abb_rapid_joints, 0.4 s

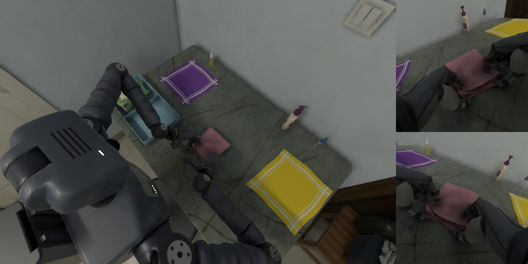R joints 49 40 -89 134 7 -75 102, 384 -19 18, 6 38 -92, 100 4 8, 20, tips 15 22 124, 15 71 125, 6 43 75, -10 40 66, -21 39 59. L joints 78 50 -119 137 5 -58 118, 386 79 18, 3 -38 -92, -99 11 -8, 21, tips 15 -22 125, 15 -72 125, 6 -44 74, -10 -40 66, -21 -39 60. Torso joints 603. Base. Camera 189 -203 876, 27 34 -90, 76 -65 -2
T_ROB_R: MoveAbsJ [48.9,40.0,-88.9,134.3,6.8,-75.1,101.6], vmax, fine, tool0;
T_ROB_R: g_MoveTo 20.5;
T_ROB_R: Set_thumb [14.9,21.9,124.0];
T_ROB_R: Set_index [15.4,71.4,125.2];
T_ROB_R: Set_middle [6.4,43.3,74.8];
T_ROB_R: Set_ring [-9.8,39.9,66.4];
T_ROB_R: Set_little [-21.3,38.8,59.4];
T_ROB_L: MoveAbsJ [77.8,50.2,-119.4,136.9,5.1,-58.5,117.9], vmax, fine, tool0;
T_ROB_L: g_MoveTo 21.1;
T_ROB_L: Set_thumb [15.1,-21.6,124.6];
T_ROB_L: Set_index [15.2,-71.5,125.4];
T_ROB_L: Set_middle [6.5,-43.9,74.0];
T_ROB_L: Set_ring [-10.0,-40.0,66.5];
T_ROB_L: Set_little [-20.8,-38.9,59.6];
Set_torso [602.7];
Set_base [0.0,0.0,0.0];

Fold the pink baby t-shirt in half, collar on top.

T_ROB_R: MoveAbsJ [47.8,40.1,-89.5,134.0,2.9,-74.7,101.8], vmax, fine, tool0;
T_ROB_R: g_MoveTo 13.9;
T_ROB_R: Set_thumb [14.9,25.9,124.0];
T_ROB_R: Set_index [14.4,67.4,125.2];
T_ROB_R: Set_middle [6.4,43.3,74.9];
T_ROB_R: Set_ring [-10.6,40.0,66.0];
T_ROB_R: Set_little [-20.7,39.0,59.1];
T_ROB_L: MoveAbsJ [75.8,50.3,-119.3,136.7,0.7,-59.6,118.6], vmax, fine, tool0;
T_ROB_L: g_MoveTo 11.7;
T_ROB_L: Set_thumb [15.2,-28.7,124.6];
T_ROB_L: Set_index [15.2,-66.5,125.4];
T_ROB_L: Set_middle [6.4,-43.2,73.3];
T_ROB_L: Set_ring [-10.0,-40.1,66.7];
T_ROB_L: Set_little [-20.4,-38.9,59.6];
Set_base [0.2,0.0,0.0];
